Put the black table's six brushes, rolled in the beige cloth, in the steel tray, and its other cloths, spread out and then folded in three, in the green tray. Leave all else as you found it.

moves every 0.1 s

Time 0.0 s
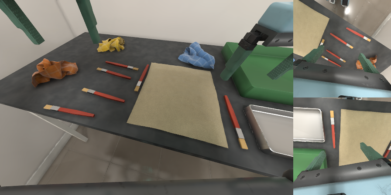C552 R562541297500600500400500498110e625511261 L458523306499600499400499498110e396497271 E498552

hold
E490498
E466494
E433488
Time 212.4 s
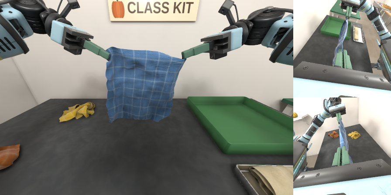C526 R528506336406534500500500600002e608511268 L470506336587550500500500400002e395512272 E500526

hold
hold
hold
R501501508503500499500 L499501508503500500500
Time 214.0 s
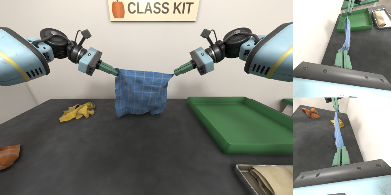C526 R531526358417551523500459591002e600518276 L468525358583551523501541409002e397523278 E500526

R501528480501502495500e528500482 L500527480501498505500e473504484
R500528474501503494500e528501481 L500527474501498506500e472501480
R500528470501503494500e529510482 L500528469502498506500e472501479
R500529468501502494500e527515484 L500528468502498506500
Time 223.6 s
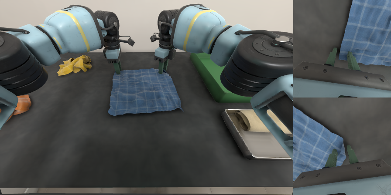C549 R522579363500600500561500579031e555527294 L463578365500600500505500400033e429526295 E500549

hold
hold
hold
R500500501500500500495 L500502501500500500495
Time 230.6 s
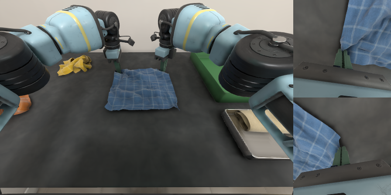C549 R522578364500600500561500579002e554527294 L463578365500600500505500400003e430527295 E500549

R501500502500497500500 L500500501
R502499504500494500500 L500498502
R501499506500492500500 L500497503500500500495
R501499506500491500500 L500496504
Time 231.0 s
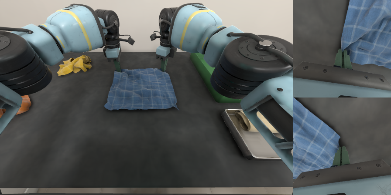C549 R523578366499600500553501585002e549528293 L463578366500600500505500400002e432527295 E500549

R501499505501490499500e473506496 L499497504
R502500506503489499500e496501499 L499499504
R502500508504488499500e509497501 L499500506
R502500509505488500500e511497503 L500500507
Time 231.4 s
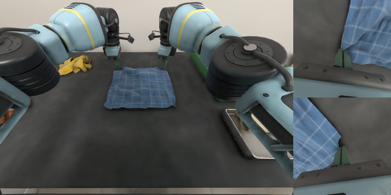C549 R523577368501600504538496593002e544529292 L462577368500600500505500400002e436527295 E500549

R502500508505489500500 L499501506
R501499506504492500500 L499500504
R501500504502495500500 L500501502
hold
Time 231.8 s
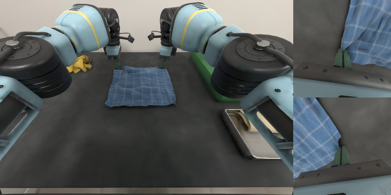C549 R524577371500600509528492596002e549528293 L462577370500600500505500400002e443529295 E500549

hold
hold
R500496497499497501500 L500495499501501499500
R501491493498494502500 L501489497502503497500
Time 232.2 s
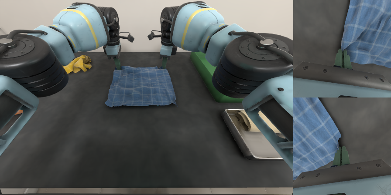C549 R524576370498600508525493597002e549528293 L462575369501600501504501400002e441528295 E500549

R501485489498492503500 L502484493503504495500
R501483486498491504500 L503482490503504495500
R501482485501490502500 L502482488504502497500
R501484485504490500500 L501483486506501498500
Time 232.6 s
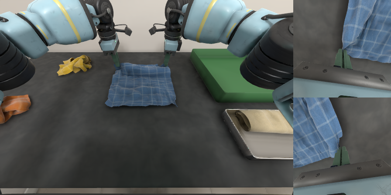C549 R524569364494600508511493599002e563521293 L463568365507600507499507400002e426522294 E500549

R500486483506491500500 L500485483506500499500e467483490
R499489481506492500500 L500488481506500500500
R500494480507495500500 L501493480507500500500
R500498479508498500500 L500498479508500500500
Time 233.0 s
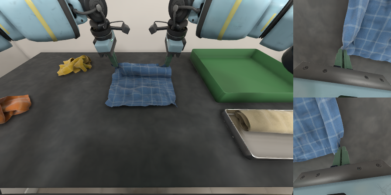C549 R524565356493598518502482598002e578515290 L463564356507598518500518402002e411516289 E500549

R500499478508499500500 L500500478508500500500
R500500478507500500500 L500499477508501500500
R500504478508500499500 L500503477508501500500
R500508478510500499500 L500507478509500500500
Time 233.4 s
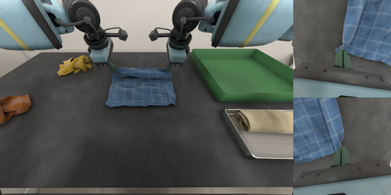C549 R524566346494595530501470595002e589511285 L463565346507595530499530405002e399514283 E500549

R500511480510500500500 L500512480510500500500
R500513483510500500500 L501513483510500500500
R500514487509500500500 L501513486509500500500e488500492
R500513490508500500500 L500512490508500500500e491500494
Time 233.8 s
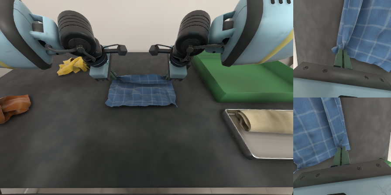C549 R524571339493590544501456590002e596510282 L463570339507589544499544410002e392514279 E500549

R501513492507500500500 L500512492507500500500
R500511493507500500500 L500512493506500500500
R500510495505500500500 L500510495505500500500
R500506498504500500500 L500506497504500500500
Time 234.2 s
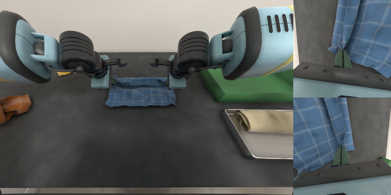C549 R524576336493585552501448586002e598512281 L463575337508585552500552415002e389516278 E500549

R500503499
L500501500
hold
hold
R500500500499500500510 L500500501499500500510
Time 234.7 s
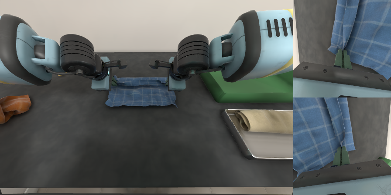C549 R524576336493585553501447585002e598512281 L463575336507585552500553415002e389516278 E500549

R500499500497500499511 L500499501498500500500
R500499500496500499500 L500499501496500500500
R500499499494500500500e496496500 L500499500494500500500
R500499497492500501500 L500499498492500500500
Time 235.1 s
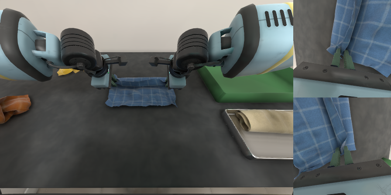C549 R524576335494589546501454589013e597511281 L463575336507589546500546411012e390516278 E500549

R500499496490500500500 L500499497490500500503
R500500495488500500500 L500500496488500500500
R500500494487500500503 L500501494487500500500e507498504
R500500493487500500500 L500500493487500500500e506497503
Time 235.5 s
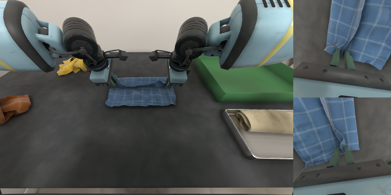C549 R524575333494595529501471596016e596512282 L463575334507595529500529404015e392515280 E500549

R499500492488500501500 L500500492488500500500
R499501491489500500500 L500501491489500500500
R500500490490500500500 L500501491491500500500
R500499489492500500500 L500500489492500500500
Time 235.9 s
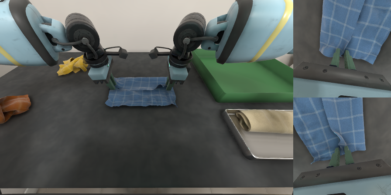C549 R524575329493599513502487599016e594513284 L463575330507599514500514401015e394516281 E500549

R500500488493500500500 L500499488492500500500
R500500488493500500500 L500500488493500500500
R500499489493500501505 L500499488494500499505
R499494489495500503500 L501493489495500497500
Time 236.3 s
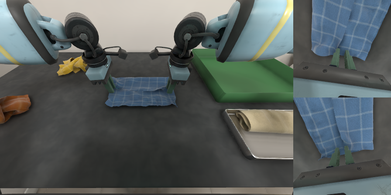C549 R523575324492600503502497600021e594514284 L463574325508600504500504400020e394516281 E500549

R498486489497500505509 L502486490497501496509
R498478489498500505500 L502478489498501495500
R498474490499499505504e507489493 L502474490498500495505e493490491
R498477493499499504500 L501477493499500496500
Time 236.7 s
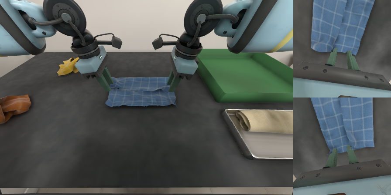C549 R522565320484599501501499600029e598512281 L464565321515599501499501400030e391514278 E500549

R499483495499500503500 L501483495499500497500
R499492497 L501492497
hold
R500499500 L500500500
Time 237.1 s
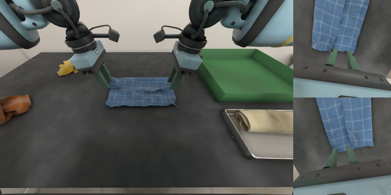C549 R522562319483598500501500600029e599510280 L464562320517598500499500400030e390513277 E500549

hold
hold
hold
R499504497500500499500 L500503496500500501500
R499508493500500497500 L500508491500500503500
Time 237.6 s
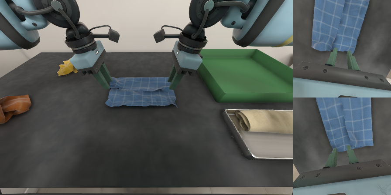C549 R522563318483599500501500600029e599510280 L464562319517599500499500400030e390513277 E500549

R499514488500499494500 L500513486500500505500
R499518484500498492500 L501517482500500507500
R499520483500498492500 L501520480500500508500
R499520484500499493500 L500521480500500508500
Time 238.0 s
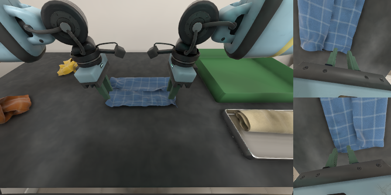C549 R522570312493600500499500600029e596510282 L464569312507600500499500400030e391513278 E500549

R499519487500499494500 L500519484500500506500
R499516491500499496500e493499503 L500516489500500504500e505499502
R499514495 L500514494
R500511498500500499500 L500511498
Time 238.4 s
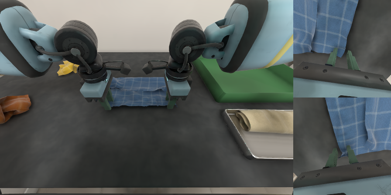C549 R521577307500600500498500600029e594510283 L464576306500600500499500400030e393513279 E500549

R500509500 L500508500
R500506501 L500505500
L500503500
hold
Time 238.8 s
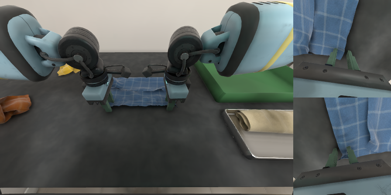C549 R521579308500600500498500600029e593511284 L464579306501600501499501400030e392514279 E500549

hold
R500503500500500500495 L500502500499500500494
hold
R500502501499500500500
hold
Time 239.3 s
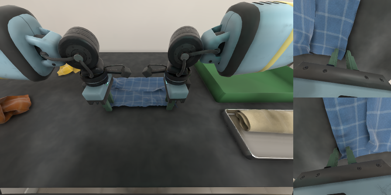C549 R521579308500600500498500600024e593511284 L464578306501600500499500400024e392514279 E500549

hold
hold
R500503500500500500496 L500502501500500500496
R500502501
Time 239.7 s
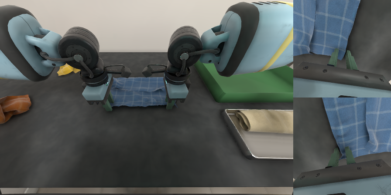C549 R521579308500600501498499600020e593511284 L464578307501600501499501400020e392514279 E500549

R501502501499500500496 L500502502499500500493
L500502502
R500502502499500500496 L500502502500500500495
R500502503 L500502502
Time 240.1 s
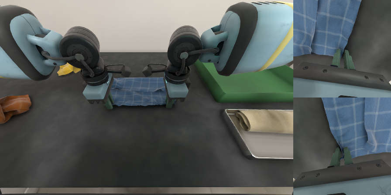C549 R521579309500600500498500600012e593512284 L464578307500600501499501400012e393514280 E500549

R501502503500500500494 L500502503499500500494
R501502503500500500494 L500502504499500500494
R500502503
L500502501500500500495
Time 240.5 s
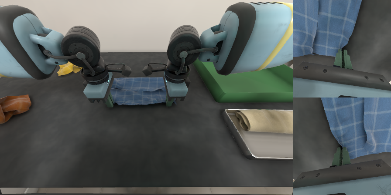C549 R521579309500600500498500600005e593512284 L464578308500600500500500400002e393514280 E500549

L500502501
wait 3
R501498501500501501500 L500498502500500499500
R501493502500502502500 L499494504500500498500
R501488503500502503495 L499488505500500497500
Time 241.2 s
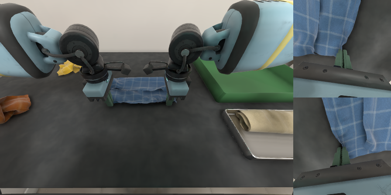C549 R521578310498600500499500600003e594512283 L464577309502600500500500400002e392514279 E500549

R501485503499502504500 L500484506500500496500
R501483505498502505500 L500483508499500495500
R501482509497501506500 L500482511497500495500
R500482513497500506500 L500483513496500495500
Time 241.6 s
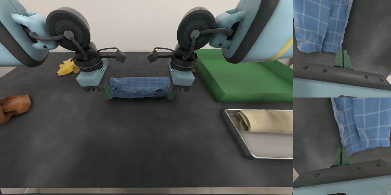C549 R522571312491600498502503600002e597511282 L464570313509600498500498400002e391514278 E500549

R499484516497500506500 L500484515496500494500
R500487518495500503500 L500487517496500496500e507498504
R500490519494500501500 L500490519495500499500e513496507
R500493521495500500500 L500493521495500500500
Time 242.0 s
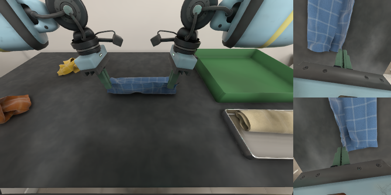C549 R522564320486599491501510600002e594512283 L464564320514599491499491400002e394513280 E500549

R500496522495500500500 L500496522494500500500
R499500522494500500500e482503507 L500500523494500500500
R500504523494500500500 L500504523495500500500
R500506523495500500500 L500508522495500500500
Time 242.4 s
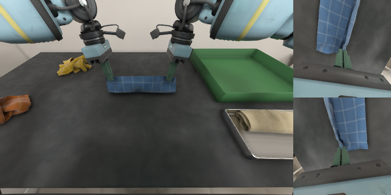C549 R522564330486597482502518598002e586514287 L464563330514597482499482402002e402515285 E500549

R500509521495500500500 L500509521495500501500
R500511519495500500500 L500511519495500501500
R500512516495500500500 L500512517495500500500
R500512514496500500500 L500513514495500500500
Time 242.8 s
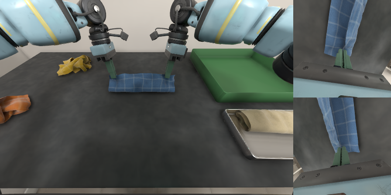C549 R522569338486596474501526597002e577519291 L464568338514596475499474403002e412520290 E500549

R500513511496500500500 L500513511496500500500
R500512508497500500500 L500512508498500500500
R500511505 L499512505498500500500
R500509504499500500500 L500509503
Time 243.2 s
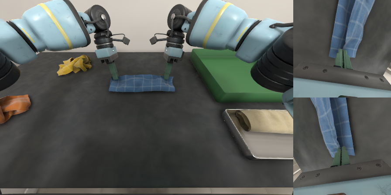C549 R522574342486594470501530595002e571524293 L464573342514594470499470405002e417524292 E500549

R500507503 L500507502
L500503502
hold
hold
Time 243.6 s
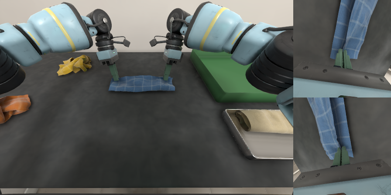C549 R522576343486594470501531595002e569525293 L464575343514594470499470405002e418525293 E500549

R500500500
R500500500500500500510 L500500500500500500510
R500500500501500500506 L500500500501500500506
R500499500502500500509 L500499500502500500503
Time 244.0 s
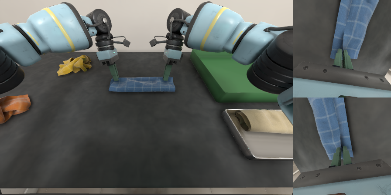C549 R522576343486594471501530595007e570525293 L464575343514595471499471404006e418525293 E500549

R500499500504500500500 L500498501504500500500
R500499500506500500500 L500498502506500500509
R500499503508500499500 L500499504508500501500
R500500507509500498503 L500500507509500502500
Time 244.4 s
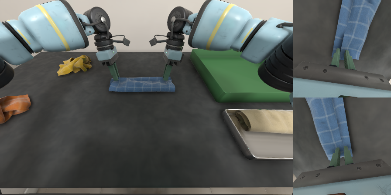C549 R522575344487597480501520598016e574523292 L464574344513597480499480402015e414523292 E500549

R500500510510500497500 L499500510510500502500
R501500512510500498500 L499500512510500502500e496492498
R500499513509500498500 L500499513509500502500
R500499514509500499500 L501499514509501502500
